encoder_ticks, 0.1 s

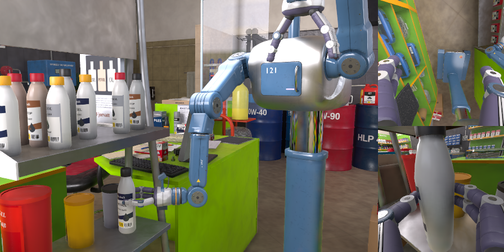R joints 68 -7 58 -129 -86 -100, 624 -325 186, 71 -70 0, -70 -71 1, 49, tips 0 -40 145, 12 25 146, -12 25 146. L joints 161 0 86 0 -73 90, 547 225 641, 0 0 -100, 0 -100 0, 126, tips 0 75 145, 12 -74 147, -12 -74 147. Torso joints 786. Camera 1292 535 572, -75 -65 -13, -66 75 0
2825,1967,2706,581,1069,916,49,0,-40,145,12,25,146,-12,25,146,3875,2048,3030,2047,1214,3072,126,0,75,145,12,-74,147,-12,-74,147,786

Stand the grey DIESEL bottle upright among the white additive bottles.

2875,1907,2702,678,1064,854,34,0,-16,140,12,6,141,-12,6,141,3877,2048,3032,2048,1215,3072,126,0,75,145,12,-74,147,-12,-74,147,787
